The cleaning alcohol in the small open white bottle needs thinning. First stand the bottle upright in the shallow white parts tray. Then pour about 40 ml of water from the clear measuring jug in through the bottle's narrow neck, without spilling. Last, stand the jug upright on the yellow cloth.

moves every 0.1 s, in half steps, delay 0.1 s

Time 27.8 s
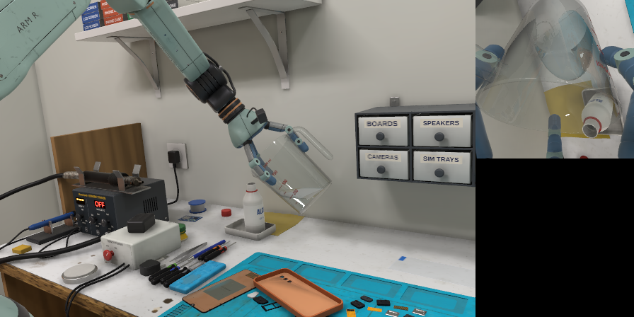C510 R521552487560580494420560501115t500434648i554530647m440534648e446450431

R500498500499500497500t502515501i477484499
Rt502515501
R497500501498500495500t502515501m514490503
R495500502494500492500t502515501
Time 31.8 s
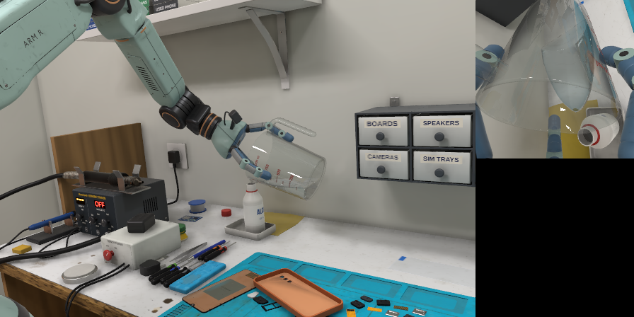C510 R517550489581555480442581488115t500434648i554530647m439534648e441458441

R498498499t502515501
Rt502515501
Rt502515501
R500498500499500497500t502515501
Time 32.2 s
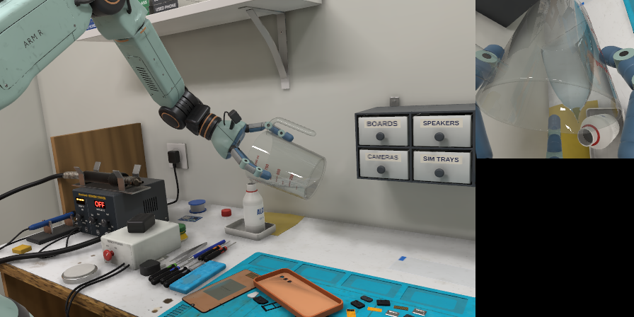C510 R517550489581555480442581487115t500434648i554529647m439534648e441458441

Rt502515501
R497498501t502515501
Rt502515501
Rt502515501
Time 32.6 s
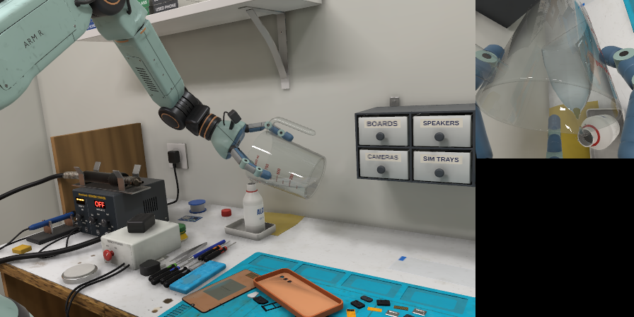C510 R517550489582554479443581487115t500434648i554529647m439534648e440458441

Rt502515501m512491503
Rt502515501
Rt502515501
Rt502515501i479481498
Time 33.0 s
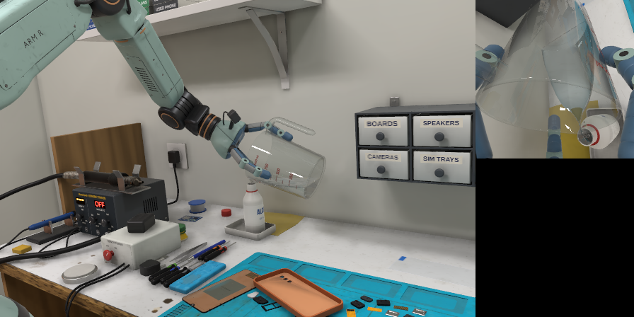C510 R517550489582554479443581487115t500434648i554529647m439534648e440458441

Rt502515501
Rt502515501
R500498500499500497500t502515501
Rt502515501
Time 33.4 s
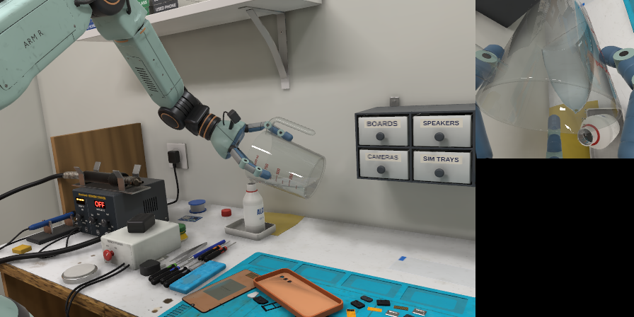C510 R517550489582554479443581487115t500434648i554529647m439534648e440458442

R500500500t502515501
Rt502515501
R501498498t502515501
R501498498t502515501
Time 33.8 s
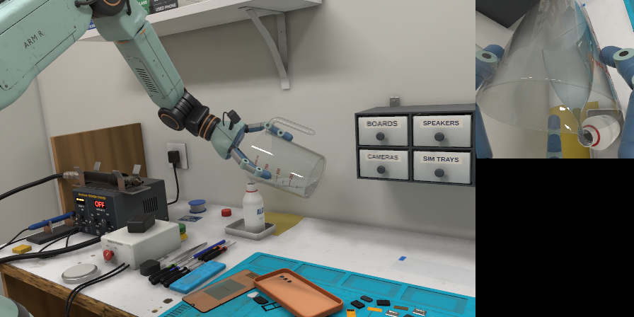C510 R517550489582553479444582487115t500434648i554529647m439534648e441458442

R500498500499500497500t502515501
Rt502515501i479480498
Rt502515501
Rt502515501
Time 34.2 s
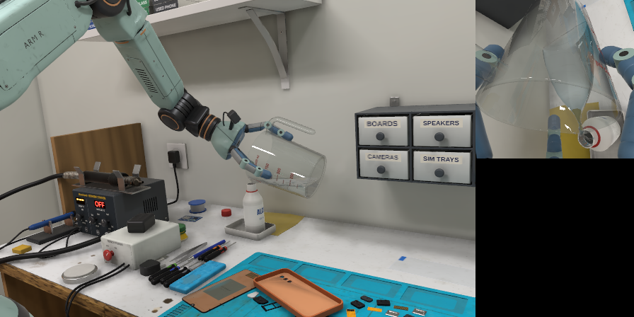C510 R517550489582553479444582487115t500434648i554529647m439534648e441459442

Rt502515501
R500498500498500499500t502515501
Rt502515501
R498498499499500497500t502515501
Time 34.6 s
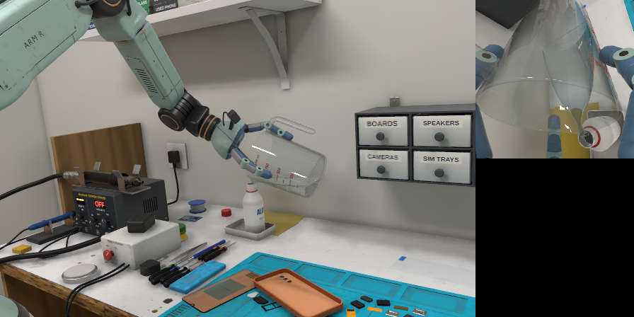C510 R517550489582553479444582486115t500434648i554529647m439534648e441459442

Rt502515501
Rt502515501
R499498502t502515501
Rt502516501
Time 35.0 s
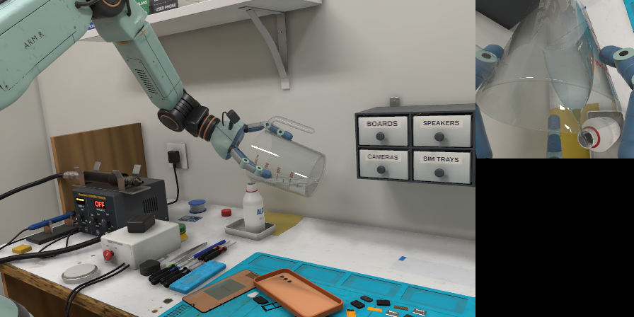C510 R517550489583552479445582486115t500434648i554529647m439534648e440459442

R500500500499500497500t502516501
R498500499t502515501
R497498501t502515501
Rt502515501
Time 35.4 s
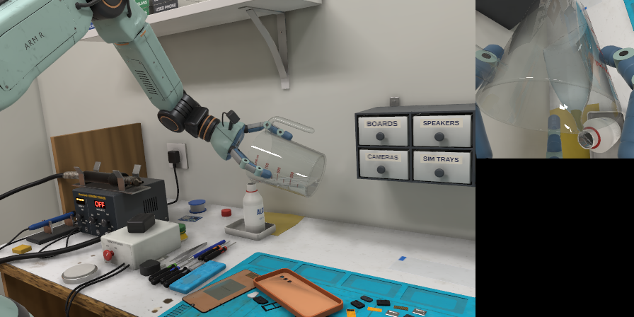C510 R517550489583551478446583486115t500434648i554529647m439534648e440459442

Rt502516501
Rt502516501
R500498500499500497500t502515501
Rt502515501
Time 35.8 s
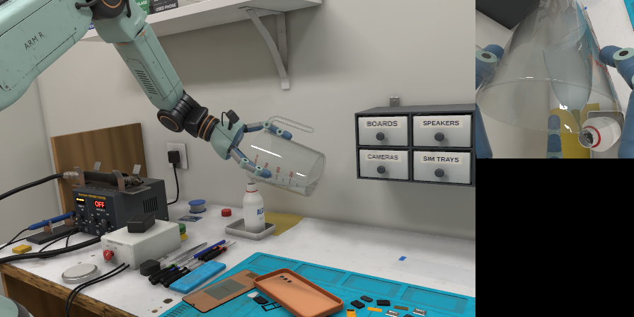C510 R517550489583551478446583486115t500434648i554529647m439534648e440459442

Rt502515501
R498498499t502516501
Rt502516501
R497498501498500499500t502515501
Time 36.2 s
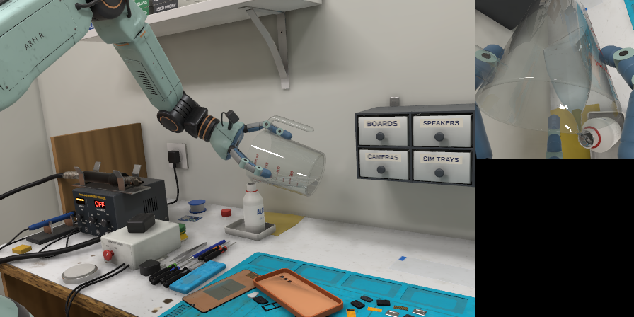C510 R517550489584550478446583485115t500434648i554529647m439534648e440459442

Rt502515501m512491502
R500498500499500497500t502515501
Rt502516501
Rt502516501i479481498m511492503
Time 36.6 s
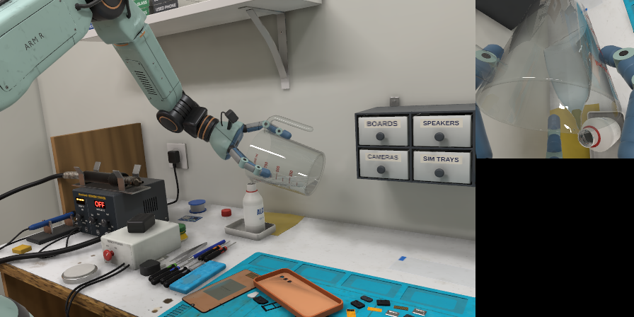C510 R517549489584550478447583485115t500433648i554529647m440533648e440460443

Rt502515501
Rt502515501
Rt502516501
Rt502516501
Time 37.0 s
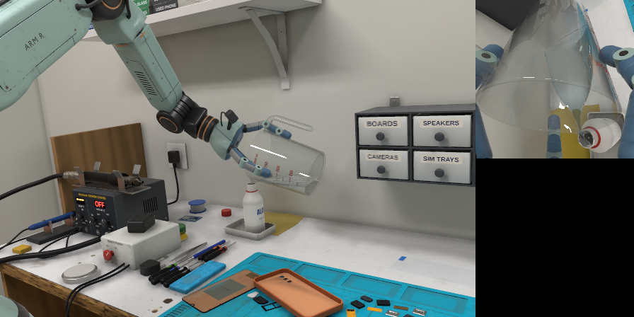C510 R517549489584550478447583485115t500433648i554529647m439534648e440460443

R500500500500500500500t502516501
R500500500501500503500t502516501
R503500499502500505500t502516501
R504502495506500508500t502516501
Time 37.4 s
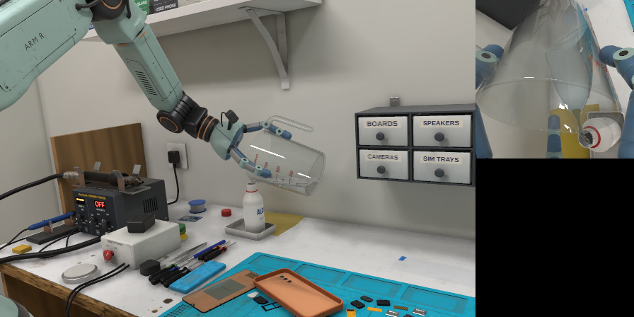C510 R517550489583551478445582485115t500433648i554529647m439534648e440459442

R506504496508500513500t502516501
R508502494511500517500t502516501
R508502494514500522500t502516501i480480498
R508500496515500524500t502516501
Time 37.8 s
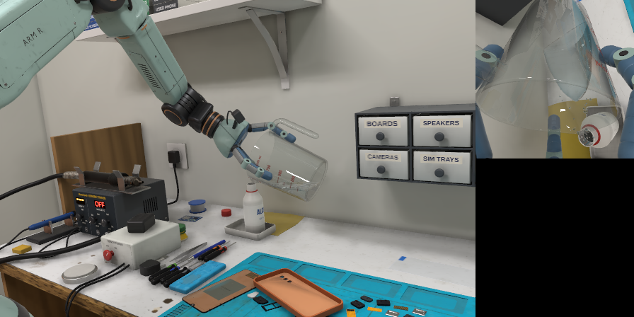C510 R518551488577562482436577491115t500433648i554529647m439534648e442455438

R508498501517502525500t502516501m511491502
R506498513520504526500t502515501
R505496527523504525500t502515501
R505494540524506521500t502516501
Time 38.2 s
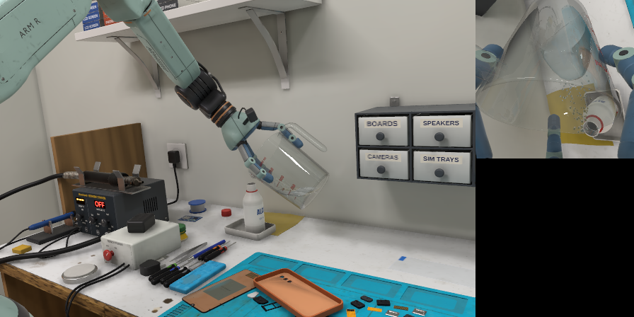C510 R520551490563577491422563503115t500433647i554528647m440533648e445452434

R504494550524508521500t502516501
R502494554524508521500t502516501
R502494554527508520500t502516501
R500496553527508520500t502516501i479482498m509492502
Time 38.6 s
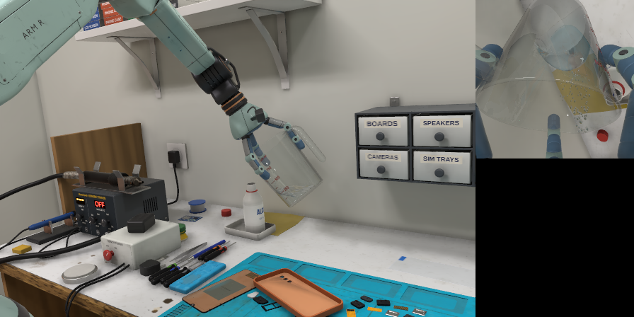C510 R520550502549587503414548519115t500433647i554528647m440533648e449455434

R497498550524506521500t502516501
R496502543523504525500t502516501
R493508533522502527500t502516502i480482498
R488514523520498526500t502517502
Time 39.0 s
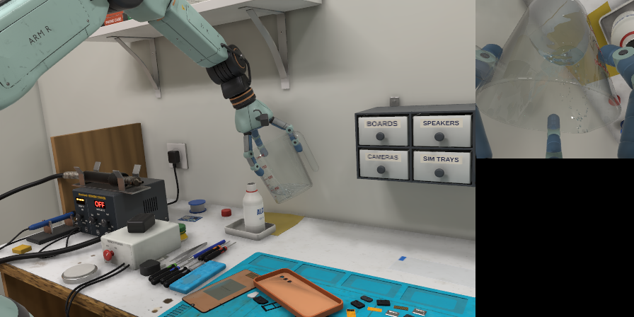C510 R519551512533593518408527530115t500432647i554528647m440533648e453459435

R486520516520496528500t502517502
R484522516519496530500t502516501
R485522514516496527500t502516501
R485524512514496522500t502516501
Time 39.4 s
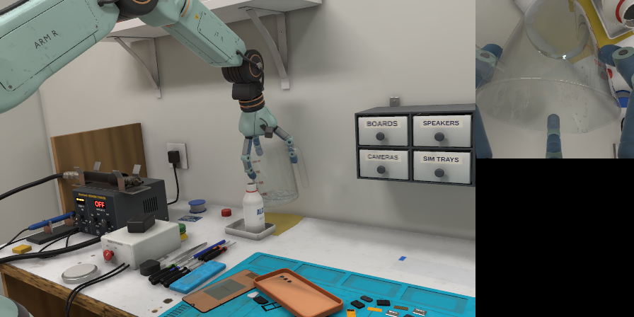C510 R516556517513594532405503530115t500432647i554528647m440533648e458463434

R489522507509498516500t502516501
R492518504505498510500t502516501
R495510502502498507500t502516501
R498504499t502516501
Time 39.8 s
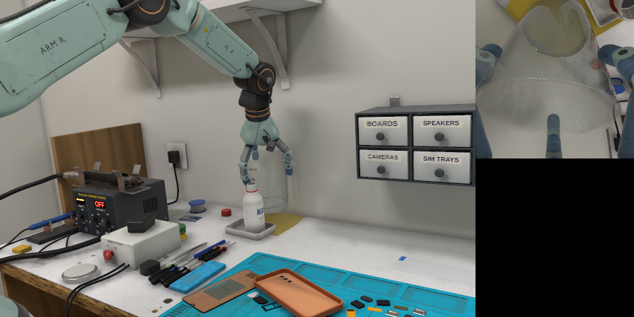C510 R513560519502593537404491528115t500432647i554527647m440532648e460466435

Rt502516502
Rt502516502
Rt502516502
R500502500t502517501
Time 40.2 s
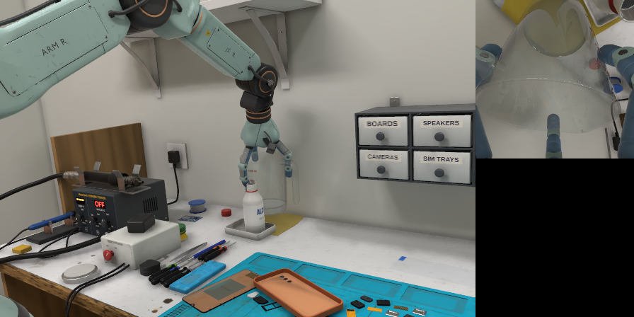C510 R513560519501593537405490528115t500432647i554527647m440532648e460467435

R501506503t502517501
R502512505497500501500t502517501
R504518506497500503500t502516502
R505522504497500503500t502516502m509492502
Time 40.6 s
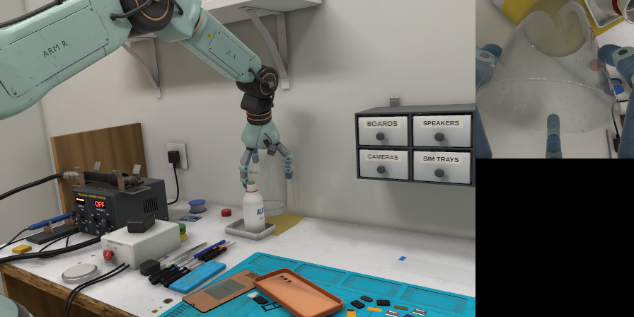C510 R514563519501593536405490528115t500432647i554527647m440532648e461470436

R504522501t502516502
R502516501t502517501
R502510501499500502500t502517501
R500504500t502517501
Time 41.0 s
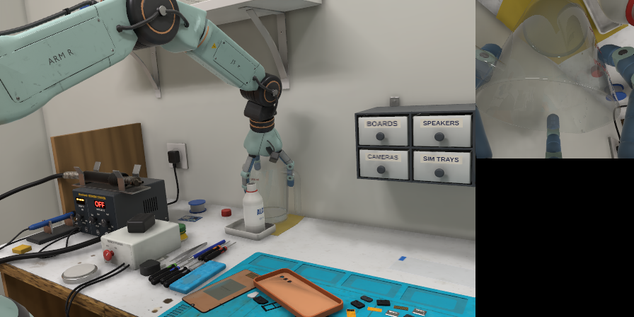C510 R514567520499594535405489528115t500432647i554527647m440532648e463474437

R500502500t502516502
Rt502516502
Rt502516502
Rt502517502
